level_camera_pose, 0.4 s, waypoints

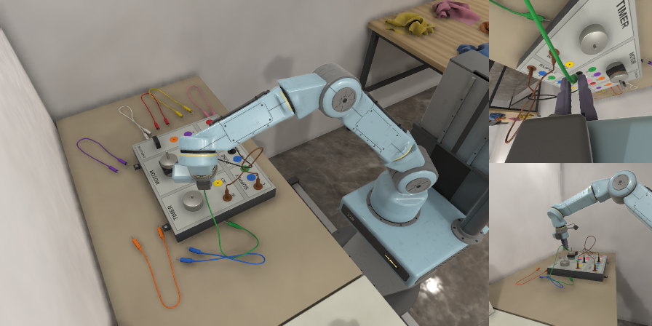R -111 738 595, -1 95 31, -100 0 -2, 10. Base. Camera 918, -1 74 67, 100 2 0
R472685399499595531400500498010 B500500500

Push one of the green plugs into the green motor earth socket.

R463684424500599486400500500000
